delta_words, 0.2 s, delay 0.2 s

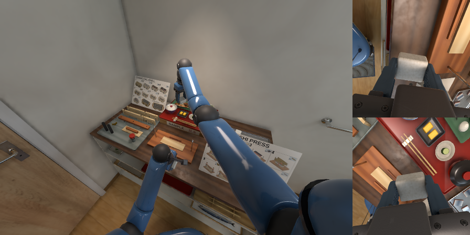R 34 421 676, -4 99 15, 84 -5 55, 49. L -23 639 336, 16 94 29, 43 -34 84, 49. Base. Head -9 41. Camera 1569, 0 66 75, 100 0 0

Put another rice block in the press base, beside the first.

R right 0 tipaway 0 close 1 L right 9 down 3 away 107 tipnear 8 ccw 1 tipleft 5 close 1 B500500500
